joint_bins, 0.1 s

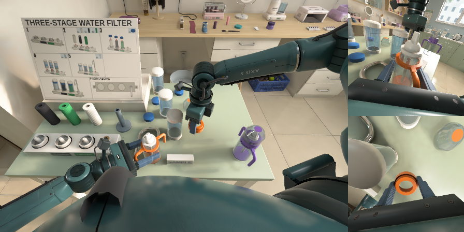R joints 95 50 -115 113 -95 70 19, 404 -213 62, -2 -1 -100, 70 -72 -1, 56. L joints 32 43 -75 109 138 -12 84, 363 -34 59, 22 -96 -17, -97 -23 2, 57. Torso joints 414. Base. Head -19 50. Camera 103 -25 518, 61 -21 -76, -32 -95 0

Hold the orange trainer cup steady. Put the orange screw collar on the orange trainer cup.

135 130 133 131 136 136 127 108 128 128 128 128 128 128 128 110 128 128 128 128 128 128
